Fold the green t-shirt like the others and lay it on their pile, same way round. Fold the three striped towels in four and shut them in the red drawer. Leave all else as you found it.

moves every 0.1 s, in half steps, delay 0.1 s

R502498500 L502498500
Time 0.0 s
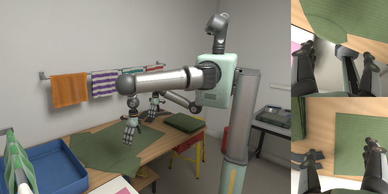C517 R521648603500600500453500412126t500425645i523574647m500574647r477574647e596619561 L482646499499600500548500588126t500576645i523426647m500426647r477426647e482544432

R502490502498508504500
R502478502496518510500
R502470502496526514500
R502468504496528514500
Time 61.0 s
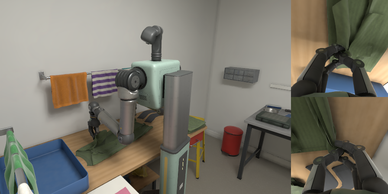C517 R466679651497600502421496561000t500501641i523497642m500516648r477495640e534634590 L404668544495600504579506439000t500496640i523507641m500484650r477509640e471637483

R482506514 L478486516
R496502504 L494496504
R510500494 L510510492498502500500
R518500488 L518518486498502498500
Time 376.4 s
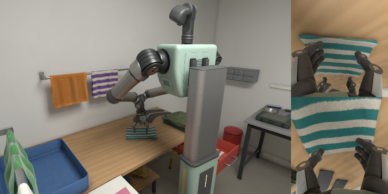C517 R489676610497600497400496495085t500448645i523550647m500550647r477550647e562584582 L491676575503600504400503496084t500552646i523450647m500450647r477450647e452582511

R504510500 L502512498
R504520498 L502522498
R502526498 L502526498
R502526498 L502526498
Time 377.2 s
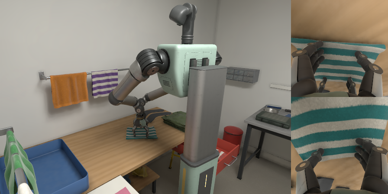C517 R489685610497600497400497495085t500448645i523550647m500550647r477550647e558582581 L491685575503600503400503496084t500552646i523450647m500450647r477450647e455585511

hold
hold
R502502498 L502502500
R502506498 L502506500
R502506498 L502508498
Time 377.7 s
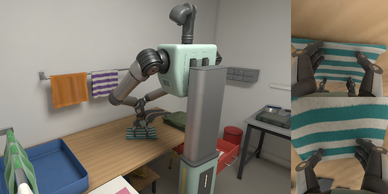C517 R489686610497600497400497495085t500448645i523550647m500550647r477550647e557582580 L491686575503600504400503496084t500552646i523450647m500450647r477450647e455585511

R504504498 L502508498
R504504498 L502506498
R504504496 L502504500
R504504496 L502504500t500501499
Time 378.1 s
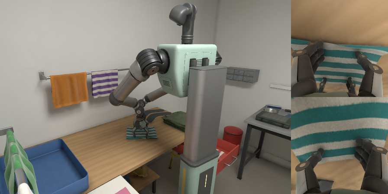C517 R489688610497600497400496495085t500448645i523550647m500550647r477550647e555581580 L491687575503600504400503496084t500552645i523450647m500450647r477450647e456585511

hold
Rr500501500
hold
Rt500503500i500498500m500498500r500498500 Lt500498500i500501500m500502500r500501500
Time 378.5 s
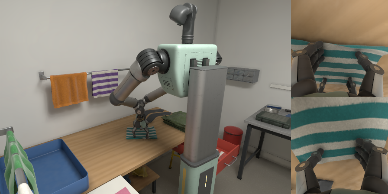C517 R489688610497600497400497495085t500448645i523549647m500550646r477550647e554580579 L491688575502600504400503496084t500552644i523450647m500450647r477450647e456585512

Rt500505500 Lt500496501
Rt500513500i500494500m500494500r500494500 Lt500487500i500506500m500506500r500506500
Rt500521499i500491500m500490500r500490500 Lt500478499i500510500m500510500r500510500
Rt500526498i500488500m500488500r500487500 Lt500473497i500513499m500513499r500514499
Rt500529495i500486499m500486499r500484499 Lt500472495i500515499m500514499r500515499
Rt500524495i500485498m500485498r500483498 Lt500477495i500516498m500516498r500516498
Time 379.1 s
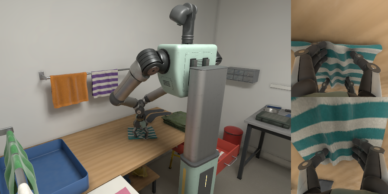C517 R489688610497600497400497495057t500465644i523539647m500540646r477541646e554580579 L491688575502600504400503496054t500533644i523461646m500461646r477461646e456585512

Rt500514497i500487498m500487498r500485498 Lt500487498i500513499r500512499
Rt500504501i500491500m500491500r500489500 Lt500497501m500509500r500508500
Rt500498502 Li500505500r500505500
Rt500497503m500497501 Lt500503503i500503501m500503501r500503501
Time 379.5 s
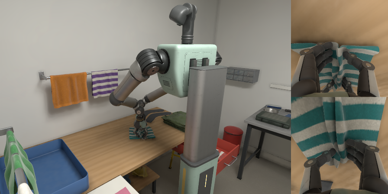C517 R488688610496600497400496495027t500481641i523525645m500526645r477527645e555580579 L491688575503600504400503496026t500518641i523474645m500475645r477475645e456586512

Rt500497502r500497501 Lt500503502
Rt500496502i500500501m500500501r500499501 Lt500504502i500500501m500500501r500499501
Rt500491502i500505501m500505501r500504501 Lt500510502i500495501m500494501r500494501
Rt500485502i500511501m500511501r500510501 Lt500516502i500489501m500489501r500489501
Rt500484501i500512500m500512500r500511501 Lt500517501i500488500m500488500r500488500
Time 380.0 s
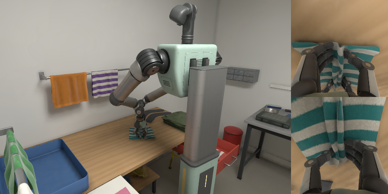C517 R488688610496600497400496495029t500478643i523525646m500525646r477525646e555580579 L491688575503600504400503496028t500521643i523475646m500476646r477475646e456585511

Rt500483501m500511500r500511501 Lt500516501
Rt500485501m500505500r500509501 Lt500514501
Rt500487501r500508500 Lt500512501
Rt500489501r500506500
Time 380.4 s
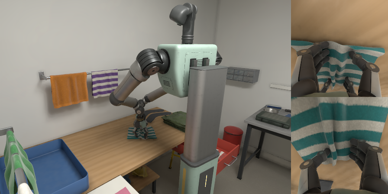C517 R488688610496600497400496495054t500465644i523536647m500537647r477535646e554580579 L491688575503600504400503496054t500536644i523464646m500464646r477464647e456585512

Rt500501501i500496500m500496500r500498500 Lt500502500
Rt500505500i500497500m500497500 Lt500489499i500505500m500505500r500505500
Rt500517497i500492499m500492499r500491499 Lt500478496i500510499m500510499r500510499
Rt500528493i500488498m500488498r500485498 Lt500468491i500516497m500516497r500516497
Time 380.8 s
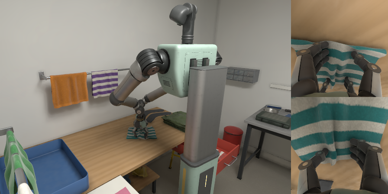C517 R488688610497600497400497495056t500461645i523535647m500535647r477538646e554580579 L491688575503600504400503496058t500540644i523464646m500464646r477464646e456585512

Rt500531491i500485497m500484497r500482497 Lt500470491i500516497m500516497r500516497
Rt500524492i500486497m500486497r500483497 Lt500481494i500513497m500513497r500513497
Rt500511498i500490499m500490499r500488499 Lt500494501i500508500m500508500r500508500
Rt500502501r500494500 Lt500502504i500503501m500503501r500503501
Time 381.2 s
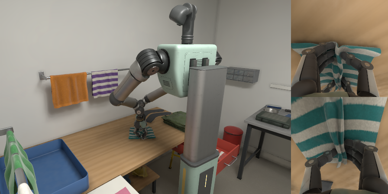C517 R488688610496600497400496495014t500489638i523520644m500520644r477522644e554580579 L491688575503600504400503496010t500509637i523481644m500481644r477481644e456586512

Rt500494504i500500501m500500501r500500501 Lt500508505i500499502m500499502r500499502
Rt500486506i500506502m500506502r500506503 Lt500514505i500494502m500493502r500493502
Rt500482506i500510502m500509502r500509503 L502500498t500517505i500491502m500491502r500491502
Rt500483505i500509502m500510502r500510503 Lm500492501r500492501
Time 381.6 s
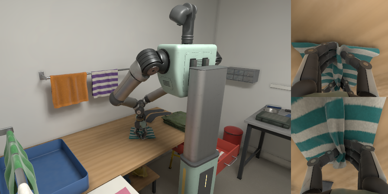C517 R489688610496600497400496495011t500488640i523517644m500517644r477517644e555580579 L491688575503600504400503496014t500514641i523482645m500482645r477482645e456585511

Rt500485504m500509502r500511503 Lt500511502i500493501m500494501r500495501
Rt500487503m500504501r500509502 Lt500509502
Rt500488502r500508502 Lt500509501i500498500m500499500
R508504498t500489502m500499500r500507502 Lt500508502
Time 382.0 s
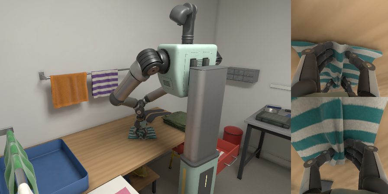C517 R488688610496600497400496495034t500475644i523526646m500527647r477525646e554580579 L491688575503600504400503496033t500524644i523474646m500474647r477475647e456585511

Rt500490502
Lt500506502
Rt500500501i500499500m500499500r500501500
Rt500506499i500497500m500497499r500496499
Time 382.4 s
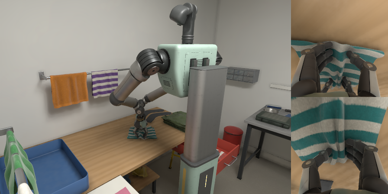C517 R488688610497600497400496495039t500470645i523526646m500526647r477528647e554580580 L491688575503600504400503496036t500528645i523474646m500474646r477475647e456585512

Rt500511498i500496499m500496499r500494499
Ri500496499m500496499r500494499
hold
Rt500503500i500498500m500498500r500497500
